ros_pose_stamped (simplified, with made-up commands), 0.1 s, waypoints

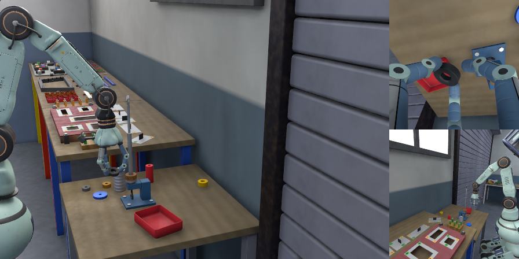R 294 -133 180, -1 -11 -99, 87 50 -6, 36, tips 0 -28 147, 18 10 145, -26 15 147. Base. Camera -319 -1431 753, 57 77 -29, 80 -60 0
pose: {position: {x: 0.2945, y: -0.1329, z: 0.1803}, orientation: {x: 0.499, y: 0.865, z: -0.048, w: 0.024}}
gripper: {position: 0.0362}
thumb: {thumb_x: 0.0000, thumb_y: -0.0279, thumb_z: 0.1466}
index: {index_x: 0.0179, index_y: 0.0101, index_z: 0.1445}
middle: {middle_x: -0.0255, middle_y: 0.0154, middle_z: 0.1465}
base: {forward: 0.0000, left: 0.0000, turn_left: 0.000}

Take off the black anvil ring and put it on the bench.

pose: {position: {x: 0.2783, y: -0.1433, z: 0.0829}, orientation: {x: 0.500, y: 0.866, z: -0.026, w: 0.016}}
gripper: {position: 0.0223}
thumb: {thumb_x: 0.0000, thumb_y: -0.0230, thumb_z: 0.1449}
index: {index_x: 0.0187, index_y: 0.0104, index_z: 0.1445}
middle: {middle_x: -0.0205, middle_y: 0.0074, middle_z: 0.1445}
base: {forward: 0.0003, left: 0.0001, turn_left: 0.000}
